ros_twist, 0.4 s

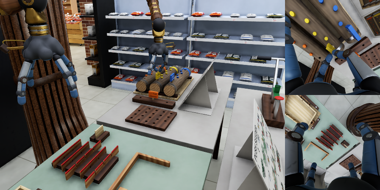R 474 -422 339, 0 0 -100, 0 100 0, 195, tips 0 -110 179, 109 0 179, 0 109 179, -109 0 179. L 505 388 175, 0 0 -100, 100 6 0, 4, tips 0 11 179, 146 0 157, 0 -12 179, -145 0 158. Base. Camera 1100 -882 621, -45 79 -41, 87 48 -2

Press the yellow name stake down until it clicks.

right_twist: {linear: {x: 0.000, y: 0.000, z: 0.000}, angular: {x: 0.00, y: 0.00, z: 0.00}}
right_gripper: {position: 0.195}
right_thumb: {thumb_x: 0.000, thumb_y: 0.000, thumb_z: 0.000}
right_index: {index_x: 0.000, index_y: 0.000, index_z: 0.000}
right_middle: {middle_x: 0.000, middle_y: 0.000, middle_z: 0.000}
right_ring: {ring_x: 0.000, ring_y: 0.000, ring_z: 0.000}
left_twist: {linear: {x: 0.000, y: -0.001, z: -0.016}, angular: {x: 0.00, y: 0.00, z: 0.00}}
left_gripper: {position: 0.001}
left_thumb: {thumb_x: 0.000, thumb_y: -0.019, thumb_z: -0.008}
left_index: {index_x: -0.010, index_y: 0.000, index_z: 0.008}
left_middle: {middle_x: 0.000, middle_y: 0.030, middle_z: -0.015}
left_ring: {ring_x: 0.008, ring_y: 0.000, ring_z: 0.009}
cmd_vel: {linear: {x: 0.000, y: 0.000}, angular: {z: 0.000}}
